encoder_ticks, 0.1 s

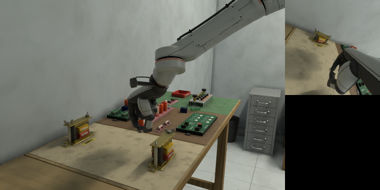R joints -24 23 101 -61 51 76, 674 167 75, 1 -1 -100, 84 -54 1, 0, tips 24 51 155, 26 79 157, 9 63 91, -14 59 82, -30 59 74. Torso joints 441. Camera 278 922 409, 44 -87 -23, -89 -46 1
1770,2314,3202,1349,2627,2913,0,24,51,155,26,79,157,9,63,91,-14,59,82,-30,59,74,441

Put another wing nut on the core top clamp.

1742,2226,3296,1395,2524,2826,0,25,58,152,27,72,154,9,63,90,-14,59,80,-30,59,73,441
